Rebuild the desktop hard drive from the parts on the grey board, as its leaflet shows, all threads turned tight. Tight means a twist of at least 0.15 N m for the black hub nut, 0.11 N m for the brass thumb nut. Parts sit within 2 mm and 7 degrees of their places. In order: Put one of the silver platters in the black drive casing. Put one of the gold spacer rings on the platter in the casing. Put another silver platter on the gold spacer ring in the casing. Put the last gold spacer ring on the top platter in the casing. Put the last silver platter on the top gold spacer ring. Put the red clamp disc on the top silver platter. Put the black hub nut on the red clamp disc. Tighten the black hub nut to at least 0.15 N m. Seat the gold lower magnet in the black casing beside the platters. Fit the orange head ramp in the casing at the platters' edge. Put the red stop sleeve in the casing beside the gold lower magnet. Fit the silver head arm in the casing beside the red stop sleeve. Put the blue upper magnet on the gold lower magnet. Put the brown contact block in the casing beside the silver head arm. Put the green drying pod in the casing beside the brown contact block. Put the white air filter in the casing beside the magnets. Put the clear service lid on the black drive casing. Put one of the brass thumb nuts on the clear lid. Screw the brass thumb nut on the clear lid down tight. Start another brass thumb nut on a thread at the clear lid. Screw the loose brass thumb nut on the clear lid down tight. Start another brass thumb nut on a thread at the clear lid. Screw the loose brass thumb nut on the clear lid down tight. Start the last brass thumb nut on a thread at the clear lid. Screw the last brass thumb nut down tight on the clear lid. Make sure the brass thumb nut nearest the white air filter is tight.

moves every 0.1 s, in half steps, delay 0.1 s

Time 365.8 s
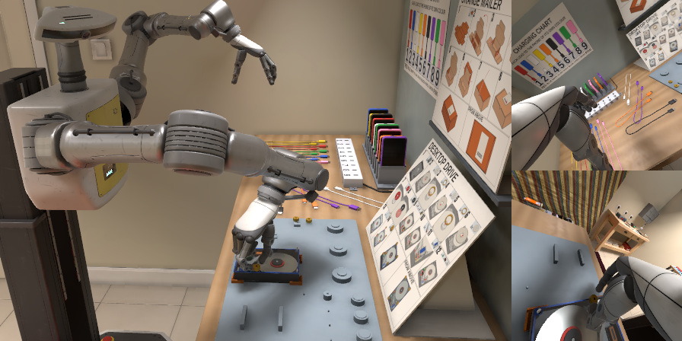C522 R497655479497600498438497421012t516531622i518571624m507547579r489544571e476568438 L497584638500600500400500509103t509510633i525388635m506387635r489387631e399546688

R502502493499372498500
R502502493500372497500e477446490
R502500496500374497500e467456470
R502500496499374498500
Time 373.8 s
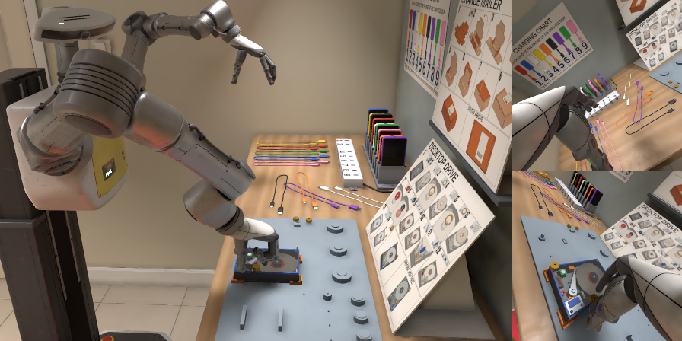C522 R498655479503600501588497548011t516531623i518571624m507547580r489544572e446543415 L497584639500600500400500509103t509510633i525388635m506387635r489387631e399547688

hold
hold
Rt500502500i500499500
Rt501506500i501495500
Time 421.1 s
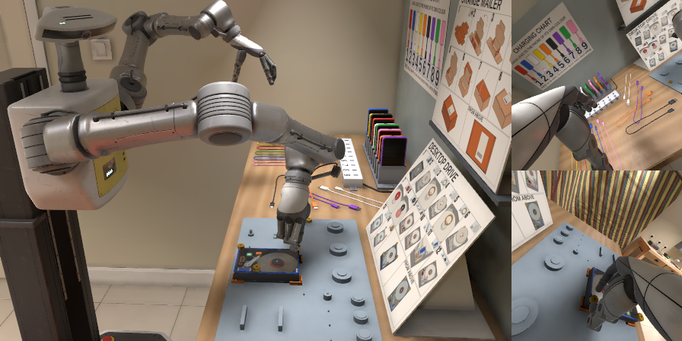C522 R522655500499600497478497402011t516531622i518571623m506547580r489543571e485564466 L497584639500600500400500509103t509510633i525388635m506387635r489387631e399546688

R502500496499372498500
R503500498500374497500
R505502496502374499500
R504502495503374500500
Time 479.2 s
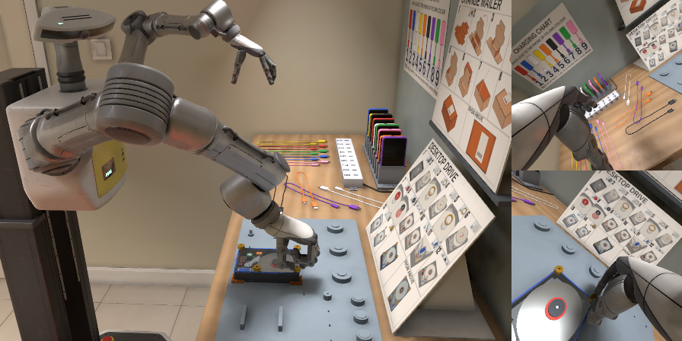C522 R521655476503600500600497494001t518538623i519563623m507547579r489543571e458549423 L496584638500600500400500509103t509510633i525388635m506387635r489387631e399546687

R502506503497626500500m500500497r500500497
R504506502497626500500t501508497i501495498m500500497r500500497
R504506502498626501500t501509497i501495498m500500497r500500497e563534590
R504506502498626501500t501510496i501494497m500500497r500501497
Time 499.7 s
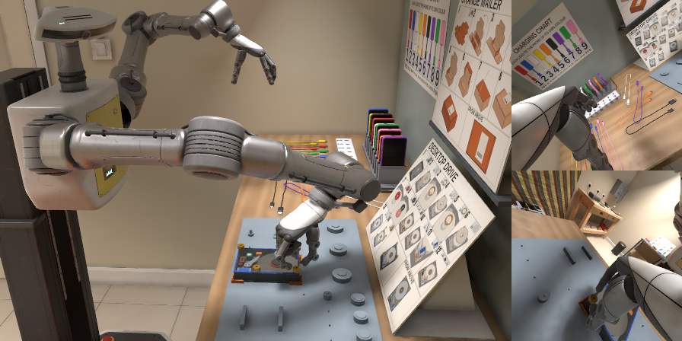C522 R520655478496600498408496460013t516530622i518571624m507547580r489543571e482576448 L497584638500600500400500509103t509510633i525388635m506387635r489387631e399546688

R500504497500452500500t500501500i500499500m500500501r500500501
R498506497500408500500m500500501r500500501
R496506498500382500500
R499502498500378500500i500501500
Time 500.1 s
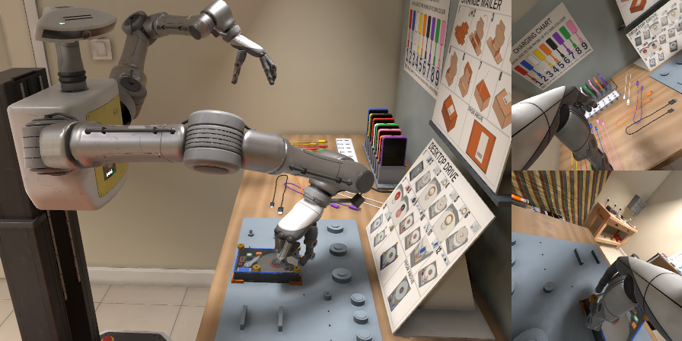C522 R520655478497600498426496433010t517532622i518569624m507547580r489543571e482572449 L497584638500600500400500509103t509510633i525388635m506387635r489387631e399546688

R502500496500378500500e482434493
R502502493500378500500
R501502494500376500500
R500502497500376500500
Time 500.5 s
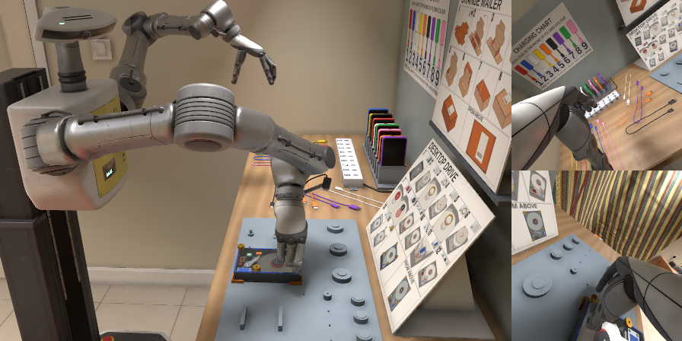C522 R520655477499600496492496400011t517531622i518570624m507547580r489543572e478560446 L496584639500600500400500509103t509510633i525388635m506387635r489387631e399547688

R502504496502378499500e454454445
R502506496502386499500
R500504497502426499500
R500504497502470499500
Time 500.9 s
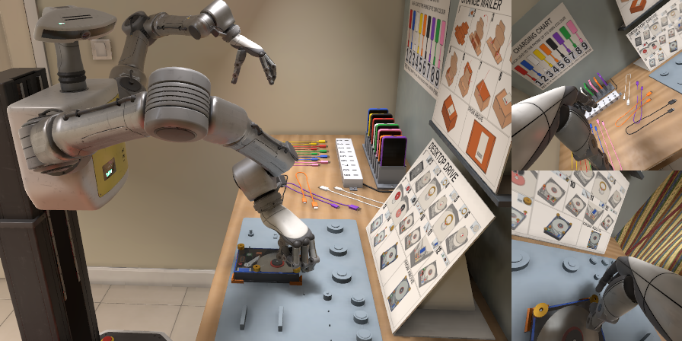C522 R520655477502600497571496429011t517531622i518571624m507547580r489543572e468552434 L496584638500600500400500509103t509510633i525388635m506387635r489387631e399546688

hold
R502504499500500500500
Rt500501500i500498500
Rt501504500i501495500
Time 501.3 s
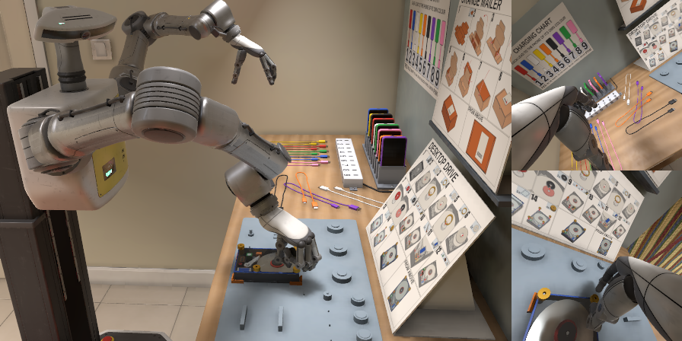C522 R520656477503600498585496448011t517531622i518571624m507547580r489543572e466552431 L497584639500600500400500509103t509510633i525388635m506387635r489387631e399547688

R503504498
Rt501504500i501495500
R503504498t501504500i500495500
Rt501504500i500495500
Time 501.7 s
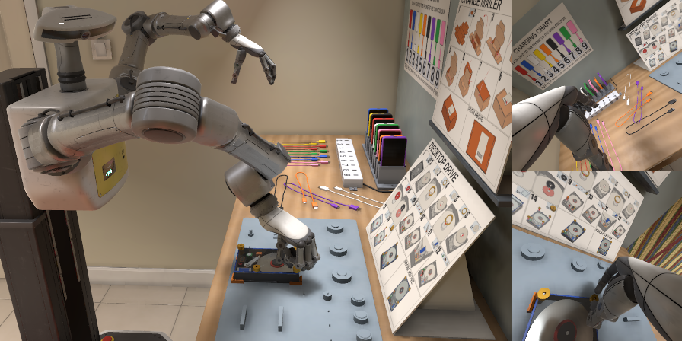C522 R520656477503600498585496447006t517535622i519566624m507547580r489543572e466552431 L496584638500600500400500509103t509510633i525388635m506387635r489387631e399546688

Rt501504500i500495500
Rt500501500i500498499
Rt500504498i501495497m500500498r500500498
Rt500504498m500500496r500500497
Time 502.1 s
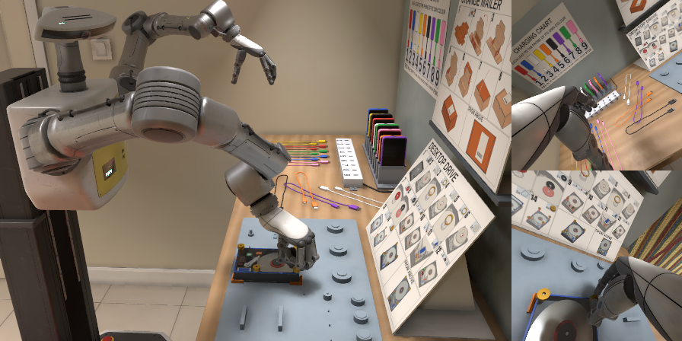C522 R520655477503600498585496447002t517537622i519563625m507547580r489543572e466552431 L496584639500600500400500509103t509510633i525388635m506387635r489387631e399546688

R502504499500508500500t500505499i501494498r500500497
R502504499500542500500m500500497r500500497
R502504499500580500500m500500497r500500497
R503506500500600500500m500500497
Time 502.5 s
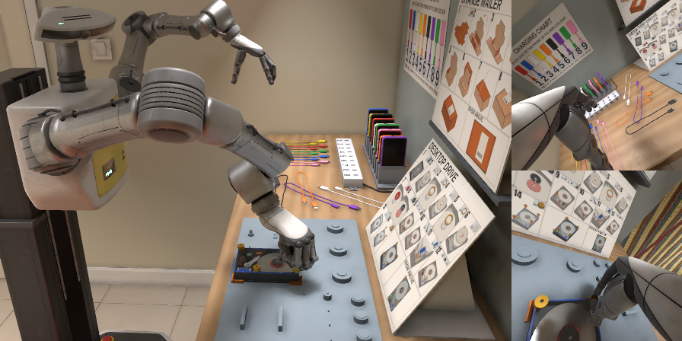C522 R520655477503600497573496432001t517537623i519562624m507547576r489544568e468552433 L496584638500600500400500509103t509510633i525388635m506387635r489387631e399546688

R501506502500606500500r500501498e550528573
R501506502501606502500t501506498
R503506500501606502500
R503506500500606500500
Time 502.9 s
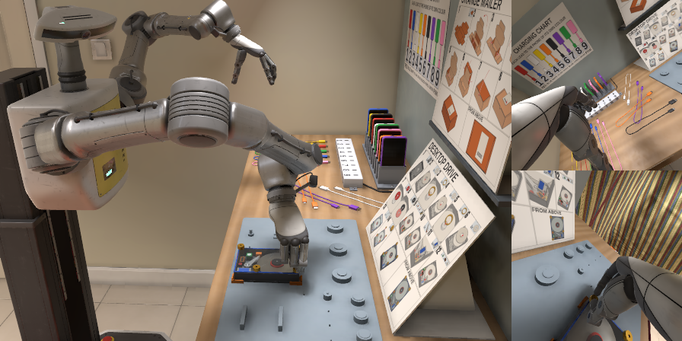C522 R520655477500600496508496400001t517537623i519562624m507547573r489544565e477559444 L497584639500600500400500509103t509510633i525388635m506387635r489387631e399546688

R503506500500608500500
R503506500500608500500
R503506500500606500500
R503506500501606502500
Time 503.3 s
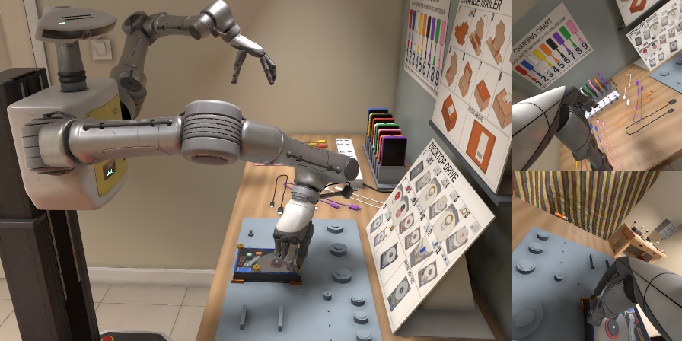C522 R520655478498600496445496416001t517537623i519562624m507547573r489545565e481569449 L497584638500600500400500509103t509510633i525388635m506387635r489387631e399546688

R504506499501598502500
R504506499502564499500
R503506498502528499500
Rt501508497i501493497m500500499r500501499
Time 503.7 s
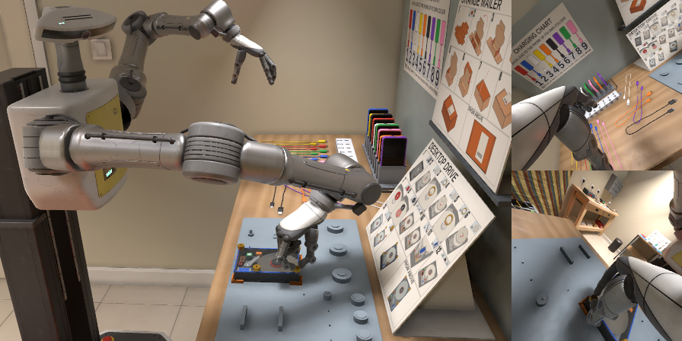C522 R520655478496600498406496467001t517537623i519562624m507547573r489545565e481578447 L496584638500600500400500509103t509510633i525388635m506387635r489387631e399546688

hold
R504506499500508500500t501509496i501492496m500500498r500501498
R504506499500548500500t501510496i501491496m500500499r500500499
R504506499500586500500t501511496r500499500e488520471
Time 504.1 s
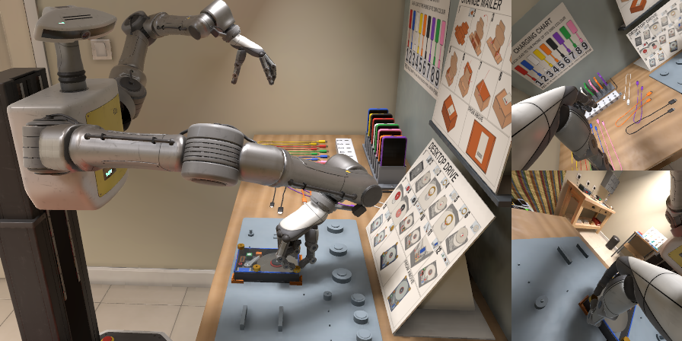C522 R520655478496600498404496473001t517537623i519562624m507547572r489546564e481578447 L496584639500600500400500509103t509510633i525388635m506387635r489387631e399546688

R505506496500570500500t501512495i502490495m500500501
R504506495502532499500t501513495i502490495
Rt501513495i502489495
Rt501514494i502488494
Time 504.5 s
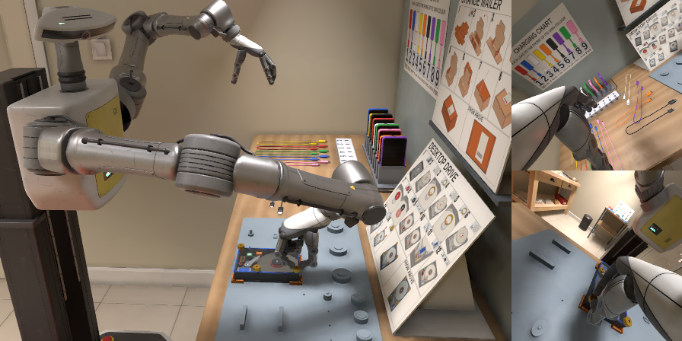C522 R520655478496600500401496511001t517537622i519561624m507547572r489545564e479582442 L496584638500600500400500509103t509510633i525388635m506387635r489387631e399546688

R504506495500508500500t501515494
R504506495500548500500t501516494i502487494m500500499
R504506495500586500500t502517493i503486493
R505506494503572500500t502517493r500501499
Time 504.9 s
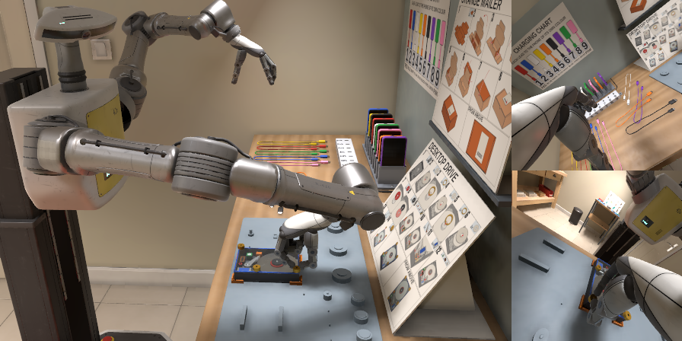C522 R520655478496600500405496532001t517537622i519561624m507547572r489545564e478582439 L497584639500600500400500509103t509510633i525388635m506387635r489387631e399546688

R502506493503532500500t502518492i503485492
Rt502519492i502484491m500501499
Rt502520491r500500499
R502506493500504500500t503520491i502483490
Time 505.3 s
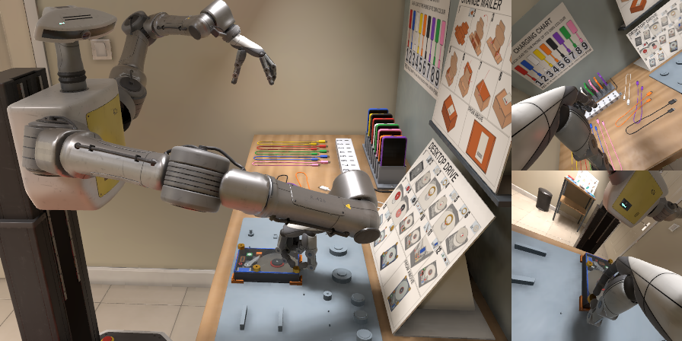C522 R521655478496600502415496552001t518538623i519561624m507548571r489546563e475584433 L497584639500600500400500509103t509510633i525388635m506387635r489387631e399546688

R504506495500526500500t503521491i504482490m500500499
R504506495500544500500t503522490r500500499
R501506494502536499500t503522490i504481489m500500499r500501499
Rt503523489m500500499
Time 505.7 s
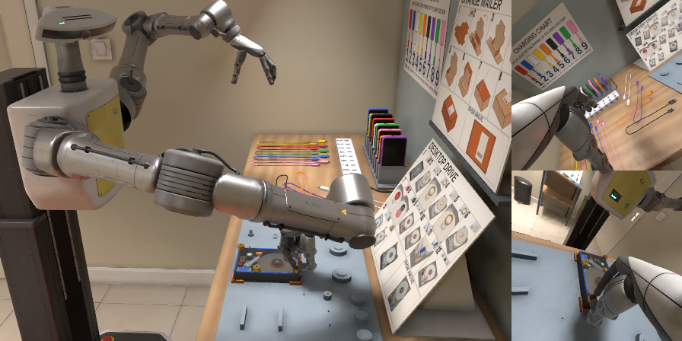C522 R521655478497600503426496567001t517538623i519561624m507548570r489545562e472584430 L496584638500600500400500509103t509510633i525388635m506387635r489387631e399546688

R501506494500504500500t503524489i504480488
Rt503525488m500500499r500500499
R501506494500510500500t503525488i504479487
R501506494500550500500t503525488m500501499
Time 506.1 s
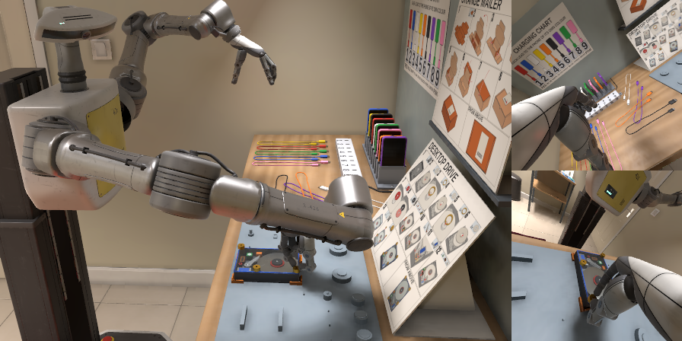C522 R521655478497600503428496570001t517538623i520561624m507548569r489546561e471584428 L497584639500600500400500509103t509510633i525388635m506387635r489387631e399546688

R502506493500586500500t503525488e444484432
R501506492502570499500t503526487
R500506493503532500500t503526487
Rt503525488
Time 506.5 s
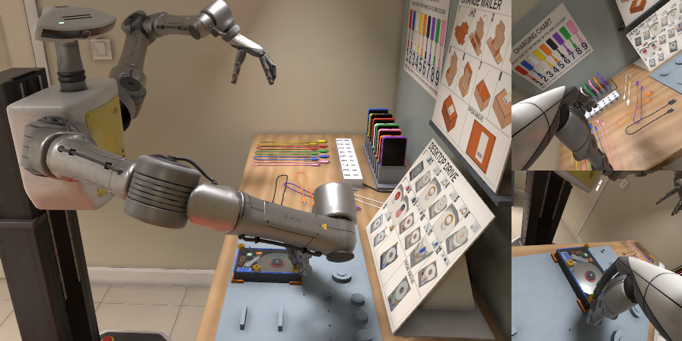C522 R521655478499600503463496593001t517537623i520561624m507549568r489546561e464582419 L496583638500600500400500509103t509510633i525388635m506387635r489387631e399546688

Rt503525488
R499506496500506500500t503525488
R499506496500526500500t503525488
R499506496500544500500t503525487
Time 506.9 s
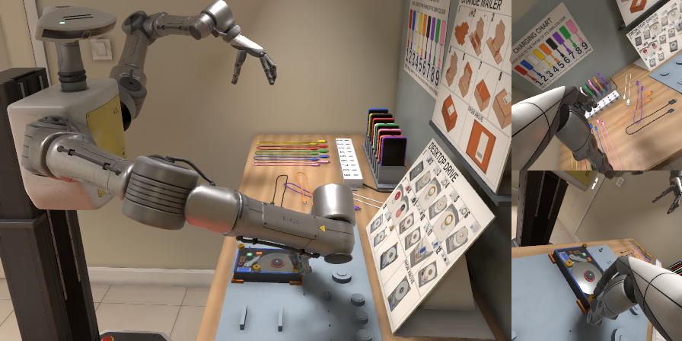C522 R521655478499600504467496594001t517537623i520561624m507549568r489546561e463582418 L497584639500600500400500509103t509510633i525388635m506387635r489387631e399546688

R498506494500538500500t504525487
Rt504525487
R495506496t504525487
Rt504525488
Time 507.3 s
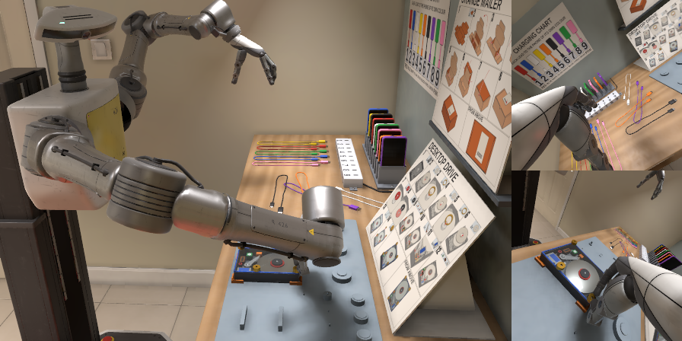C522 R522655478500600504486496599001t517537623i520561624m507549568r489546561e458581413 L497584638500600500400500509103t509510633i525388635m506387635r489387631e399546688

Rt503520491i503484491
Rt501507498i501494498
R495504496t500499500i501501500
hold
R495504496500492500500t500499500i500502500
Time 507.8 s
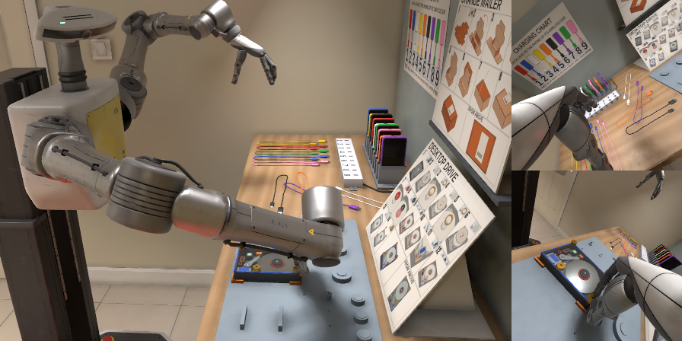C522 R521655478499600504486496599002t517537623i520561624m507549568r489546561e458581413 L497584639500600500400500509103t509510633i525388635m506387635r489387631e399546688

R500502497500452500500t500499500i500502500
R504502499500406500500t499496500i499503500
R507502502500382500500t499493500i499508500m500499503r500499503
R504502502498376501500t499495500m500499506r500499506e580492607
